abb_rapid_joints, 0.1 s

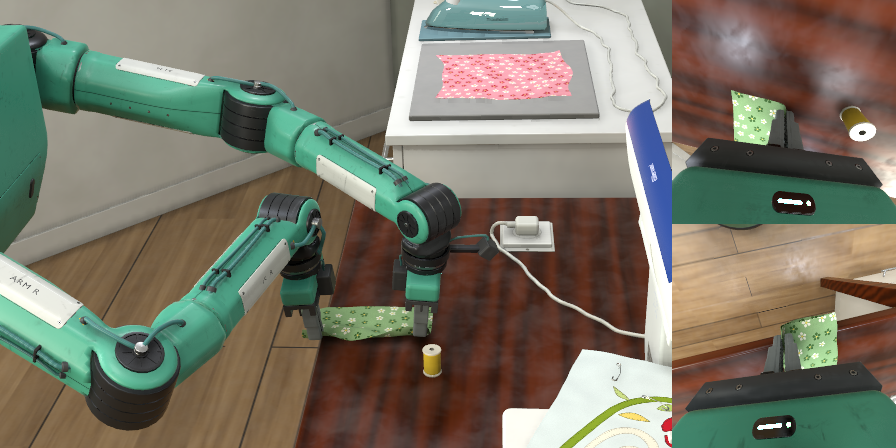R joints 62 17 -76 93 62 -87 72, 573 26 17, 8 14 -99, 0 99 14, 4. L joints 78 0 -88 41 78 -91 -138, 734 30 22, -9 13 -99, 1 -99 -13, 2. Torso joints 555. Camera 848 -1394 949, -14 88 -46, 99 13 -7
T_ROB_R: MoveAbsJ [62.3,16.9,-75.8,93.1,61.5,-86.8,71.7], vmax, fine, tool0;
T_ROB_R: g_MoveTo 4.2;
T_ROB_L: MoveAbsJ [77.8,0.2,-88.2,41.2,78.3,-90.7,-137.6], vmax, fine, tool0;
T_ROB_L: g_MoveTo 1.9;
Set_torso [554.5];

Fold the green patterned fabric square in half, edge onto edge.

T_ROB_R: MoveAbsJ [62.3,16.8,-75.8,93.0,61.6,-86.9,71.7], vmax, fine, tool0;
T_ROB_R: g_MoveTo 17.1;
T_ROB_L: MoveAbsJ [77.8,0.2,-88.2,41.4,78.3,-90.8,-137.5], vmax, fine, tool0;
T_ROB_L: g_MoveTo 12.9;
